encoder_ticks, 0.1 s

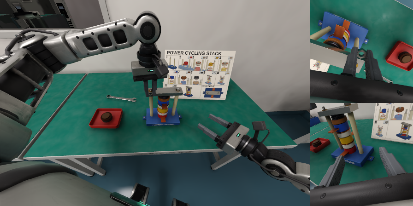R joints 46 69 -85 121 -107 -12 -16, 411 -108 130, 57 81 -17, 82 -57 0, 68. L joints 92 39 -79 108 95 -101 100, 408 134 228, 0 0 -100, -49 87 0, 16. Torso joints 416. Base. Head 17 46. Camera 117 24 490, 66 21 -72, 30 -95 0
2567,2829,1081,3429,833,1907,1861,68,3093,2489,1146,3282,3132,901,3180,16,416,0,0,2048,2247,2570

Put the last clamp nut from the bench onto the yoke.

2568,2829,1080,3429,832,1906,1863,68,3126,2478,1132,3195,3138,894,3375,0,416,0,0,2048,2245,2568
